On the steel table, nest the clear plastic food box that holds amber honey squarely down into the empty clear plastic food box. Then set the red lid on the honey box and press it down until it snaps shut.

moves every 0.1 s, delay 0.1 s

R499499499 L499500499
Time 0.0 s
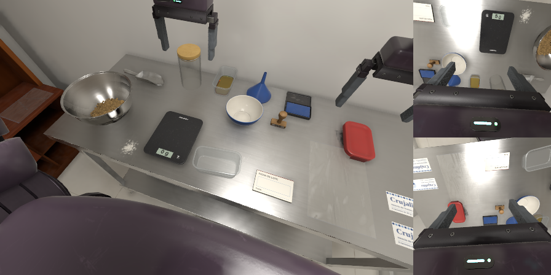C556 R585567314500600500406500533110e606495241 L490562356500600500406500533110e436490302

L500503503499501501500
L502507510496503502500
R500500499 L505515520494506503500
L508523529493508503500
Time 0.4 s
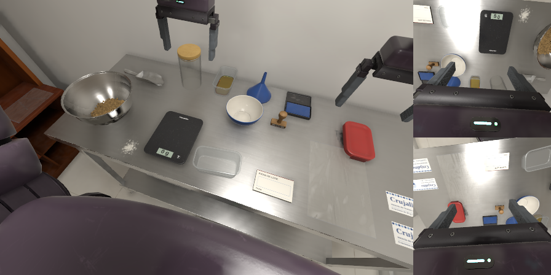C556 R585567314500600500406500533110e606495242 L491565360498600496407500536110e441490304

L510528534494508503500
L511531536497507503500
L512533536501505501500
L513536534503504499500
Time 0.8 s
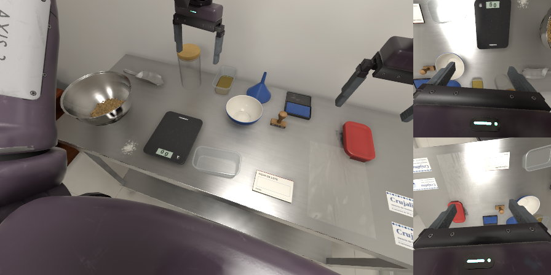C556 R585567314500600500406500533110e605495241 L496578375493599489412499547110e462500313

L513536534506502497500
L515537534509500495500
L516538533512499493500
L516539531514498492500
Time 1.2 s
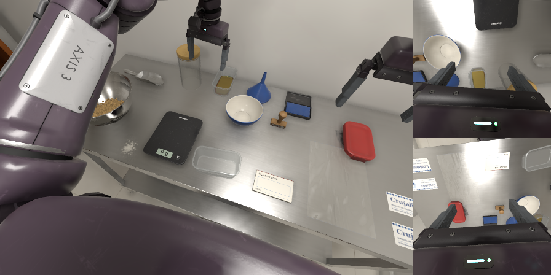C556 R585567314500600500406500533110e605495241 L503594391497600498413498549110e471518322

L516537530516496491500
L516533528517495491500
L516529525517495491500
L516527522517495491500
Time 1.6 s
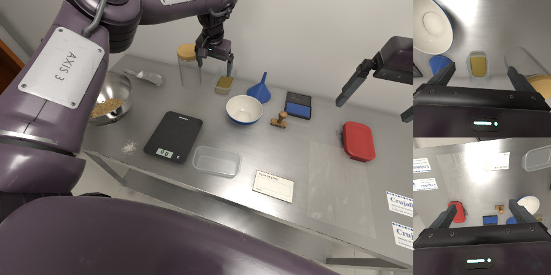C556 R585567314500600500406500533110e606495241 L510610404508598521410498544110e463528327

L515525520517495490500
L514522518517495491500
L512519516516495492500
L511517513515496493500
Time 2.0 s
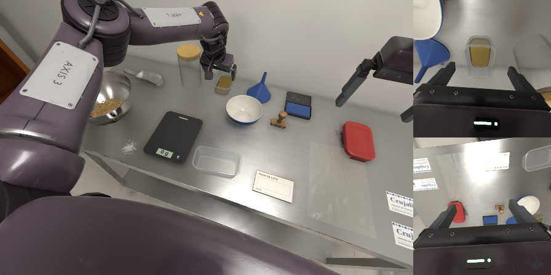C556 R585567314500600500406500533110e606495241 L516622413517588544407499538110e456536329

L507512510512496494500
L505506506508497496500
L503502503505499498500
hold
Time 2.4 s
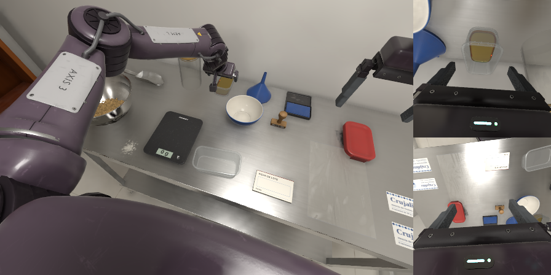C556 R585567314500600500406500533110e606495241 L519627417520579557406500533110e454542330

hold
hold
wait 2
L498498498
hold
